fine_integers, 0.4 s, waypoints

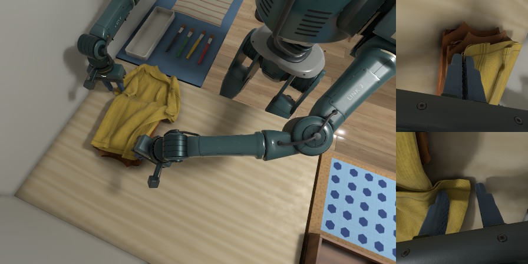R 509 -387 26, 2 -3 -100, 59 -80 4, 35. L 625 -102 65, 34 -55 -77, 26 -73 63, 3. Base. Camera 631 146 684, -29 -25 -93, -68 74 1
50901,-38652,2638,29514,9724,143,3545,62463,-10201,6467,24241,4772,3167,319,0,0,0

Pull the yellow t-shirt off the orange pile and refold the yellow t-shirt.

50856,-38656,1622,29432,9699,102,3546,62436,-10210,6482,24227,4780,3164,0,-11,-5,-3
